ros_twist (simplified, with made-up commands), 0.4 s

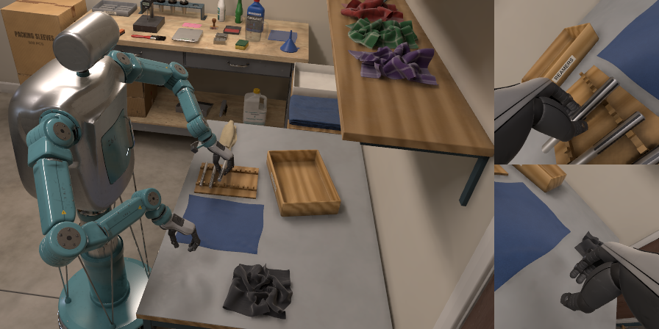R 405 -211 886, 0 0 -100, 100 7 0, 30, tips 15 24 125, 21 69 125, 4 69 126. L 454 247 852, 0 0 -100, -100 -5 0, 1, tips 15 -39 123, 21 -55 125, 4 -55 126. Base. Camera 673 -1177 1960, -7 80 -59, 99 13 6

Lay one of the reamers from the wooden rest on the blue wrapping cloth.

right_twist: {linear: {x: 0.000, y: 0.000, z: 0.000}, angular: {x: 0.00, y: 0.00, z: 0.00}}
right_gripper: {position: 0.030}
right_thumb: {thumb_x: 0.000, thumb_y: 0.000, thumb_z: 0.000}
right_index: {index_x: 0.000, index_y: 0.000, index_z: 0.000}
right_middle: {middle_x: 0.000, middle_y: 0.000, middle_z: 0.000}
left_twist: {linear: {x: -0.001, y: -0.067, z: 0.029}, angular: {x: 0.00, y: 0.00, z: -0.02}}
left_gripper: {position: 0.000}
left_thumb: {thumb_x: -0.001, thumb_y: 0.007, thumb_z: 0.000}
left_index: {index_x: 0.000, index_y: 0.000, index_z: 0.000}
left_middle: {middle_x: 0.000, middle_y: -0.005, middle_z: -0.001}
cmd_vel: {linear: {x: 0.000, y: 0.000}, angular: {z: 0.000}}
